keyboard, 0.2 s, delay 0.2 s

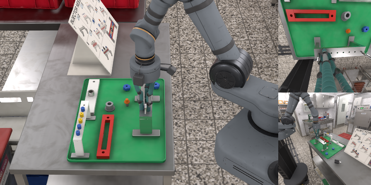R -5 976 1114, -1 100 0, -64 -1 77, 13. Camera 1090, -2 63 77, 100 3 0

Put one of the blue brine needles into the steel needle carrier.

> z15
